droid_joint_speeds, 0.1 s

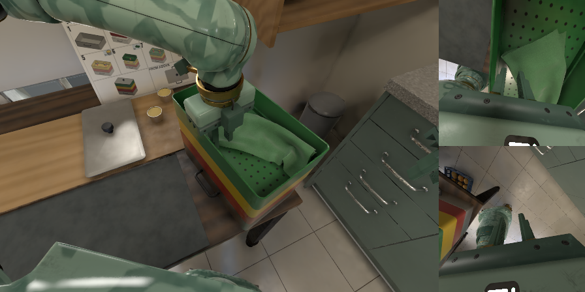R joints 110 73 -96 125 132 -112 90, 397 -320 985, -1 0 -100, -1 -100 0, 28. L joints 117 25 -103 117 127 -92 162, 403 63 981, 3 -2 -100, 71 -70 4, 23. Torso joints 283. Base. Head 12 55. Camera 159 15 1307, 56 12 -82, 21 -98 0

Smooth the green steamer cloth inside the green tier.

[0.00, 0.00, 0.00, 0.00, 0.00, 0.00, 0.00, 0.74, -0.04, 0.00, -0.03, 0.04, -0.08, 0.04, 0.03, 0.79, 0.000, 0.000, 0.000, 0.00, 0.00, 0.00]
